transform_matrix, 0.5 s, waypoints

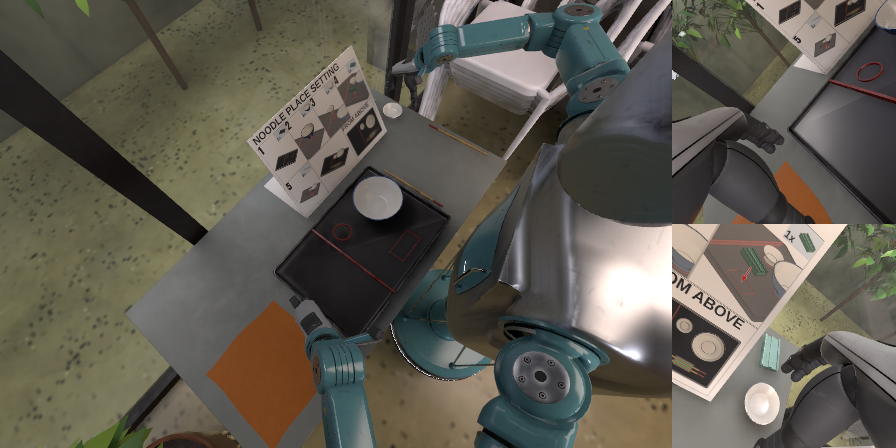R 479 -422 937, -8 5 -100, 92 -38 -10, 88, tips 15 -4 124, 21 98 126, 4 98 125. L 385 291 955, 0 0 -100, -92 38 0, 96, tips 15 12 123, 21 -106 124, 4 -106 125. Base. Camera 272 322 1681, 23 -33 -91, -89 -46 -6
right matrix: 0.379 0.921 -0.083 0.479 0.925 -0.376 0.051 -0.422 0.015 -0.096 -0.995 0.937; gripper: 0.088; thumb: 0.015 -0.004 0.124; index: 0.021 0.098 0.126; middle: 0.004 0.098 0.125
left matrix: -0.384 -0.923 0.001 0.385 -0.923 0.384 0.000 0.291 0.000 -0.001 -1.000 0.955; gripper: 0.096; thumb: 0.015 0.012 0.123; index: 0.021 -0.106 0.124; middle: 0.004 -0.106 0.125
base: 0.000 0.000 0.000

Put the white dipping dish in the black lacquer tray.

right matrix: 0.527 0.850 -0.002 0.514 0.850 -0.527 -0.003 -0.458 -0.004 0.000 -1.000 0.895; gripper: 0.087
left matrix: -0.385 -0.923 0.001 0.385 -0.923 0.385 0.000 0.291 0.000 0.000 -1.000 0.954
